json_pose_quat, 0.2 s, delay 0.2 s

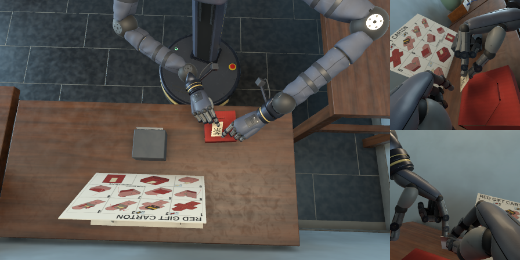R 497 224 102, 47 70 -54, 61 19 77, 0, tips 15 39 124, 17 50 125, 6 44 66, -10 42 59, -21 41 53. L 497 297 86, 15 -14 -98, -70 68 -21, 59, tips 15 3 124, 15 -97 125, 7 -44 74, -10 -40 66, -22 -39 60. Camera 777 234 1075, -23 -8 -97, -33 94 0
{"right": {"position": [0.497, 0.224, 0.102], "rotation": [0.040, 0.424, 0.769, 0.476], "gripper": 0.000, "thumb": [0.015, 0.039, 0.124], "index": [0.017, 0.050, 0.125], "middle": [0.006, 0.044, 0.066], "ring": [-0.010, 0.042, 0.059], "little": [-0.021, 0.041, 0.053]}, "left": {"position": [0.497, 0.297, 0.086], "rotation": [0.041, -0.388, 0.916, -0.096], "gripper": 0.059, "thumb": [0.015, 0.003, 0.124], "index": [0.015, -0.097, 0.125], "middle": [0.007, -0.044, 0.074], "ring": [-0.010, -0.040, 0.066], "little": [-0.022, -0.039, 0.060]}}

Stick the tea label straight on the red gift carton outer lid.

{"right": {"position": [0.488, 0.238, 0.085], "rotation": [0.040, 0.424, 0.770, 0.475], "thumb": [0.016, 0.044, 0.123], "index": [0.018, 0.046, 0.123], "ring": [-0.010, 0.041, 0.059]}, "left": {"position": [0.497, 0.295, 0.085], "index": [0.016, -0.097, 0.125], "little": [-0.021, -0.039, 0.059]}}
